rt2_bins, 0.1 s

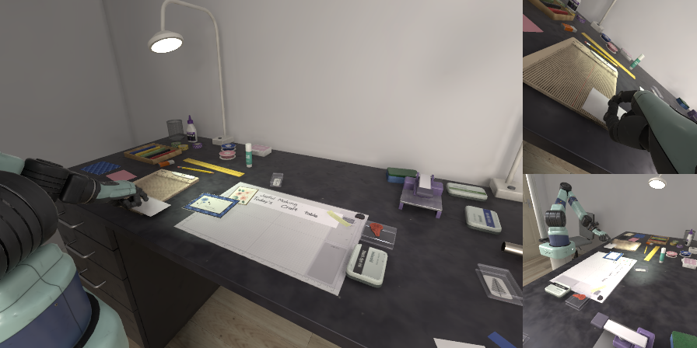R 313 203 17, 25 -1 -97, 97 -2 25, 0, tips 32 78 95, 27 105 123, 6 40 64, -10 38 59, -22 38 54. Camera -19 -422 404, 78 47 -41, 51 -86 -2

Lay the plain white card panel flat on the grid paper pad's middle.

0 137 122 131 128 140 128 255 128 128 128 128 128 128 128 128 128 128 128 128 128 128 128
